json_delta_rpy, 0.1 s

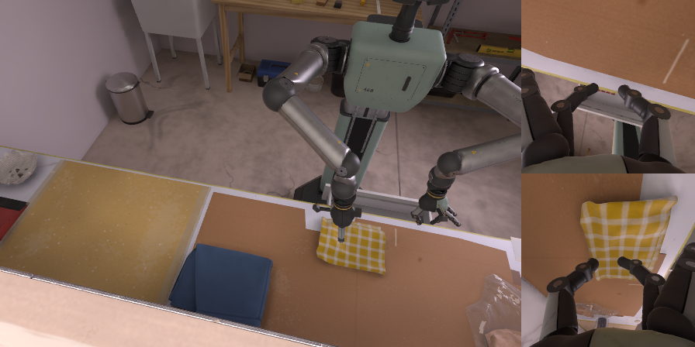R 593 -65 967, 12 18 -98, -99 -1 -12, 28, tips 0 -24 145, 23 103 129, 0 22 147, -23 100 132. L 438 252 907, 14 17 -98, 17 -98 -14, 29, tips 0 24 145, 23 -100 131, 0 -22 147, -23 -102 130. Base. Camera 1161 -226 1979, -59 -13 -79, -22 97 1

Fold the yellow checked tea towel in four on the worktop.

{"right": {"position": {"x": 2.9, "y": -1.9, "z": -1.0}, "rotation": {"roll": -0.2, "pitch": 0.5, "yaw": 0.0}}, "left": {"position": {"x": 4.5, "y": -4.2, "z": 6.2}, "rotation": {"roll": -1.3, "pitch": 0.1, "yaw": 3.1}, "grip": 0.21}}
